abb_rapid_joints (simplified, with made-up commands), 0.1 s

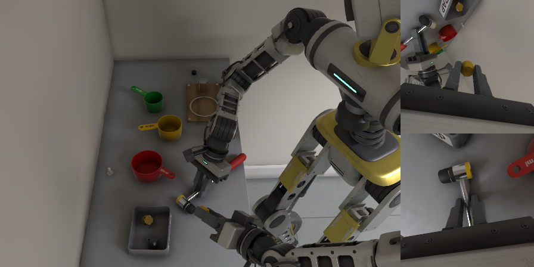R joints 22 30 -44 116 23 -87 -144, 424 -120 16, 41 11 -91, 26 -97 0, 17. L joints 105 39 -139 98 55 31 167, 500 45 187, 28 -92 -26, 71 2 70, 24. Torso joints 402. Base. Camera 749 478 991, -33 -59 -73, -88 48 0
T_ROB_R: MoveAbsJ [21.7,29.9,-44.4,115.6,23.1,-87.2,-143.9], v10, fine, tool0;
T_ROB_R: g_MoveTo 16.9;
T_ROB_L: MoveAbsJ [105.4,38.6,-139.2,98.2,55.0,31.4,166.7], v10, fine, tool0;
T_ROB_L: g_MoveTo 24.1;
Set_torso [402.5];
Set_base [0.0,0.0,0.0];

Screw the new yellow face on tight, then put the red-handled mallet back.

T_ROB_R: g_MoveTo 0.0;
T_ROB_L: g_MoveTo 0.1;
Set_base [-0.2,0.0,0.0];
